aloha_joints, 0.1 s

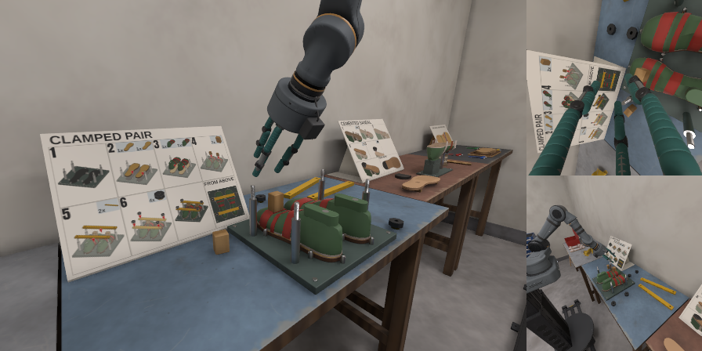R joints -75 100 43 113 -43 -21 -115, 597 -6 188, 62 -3 -79, -44 -84 -31, 58. Torso joints 837. Base. Camera 149 352 311, 76 -60 -26, -62 -79 0
[-1.307, 1.748, 0.752, 1.978, -0.754, -0.369, -2.012, 0.45, 0.837, 0.000, 0.000, 0.000]

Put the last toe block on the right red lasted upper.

[-1.658, 1.917, 0.802, 1.864, -0.327, -0.260, -2.280, 0.45, 0.837, 0.000, 0.000, 0.000]
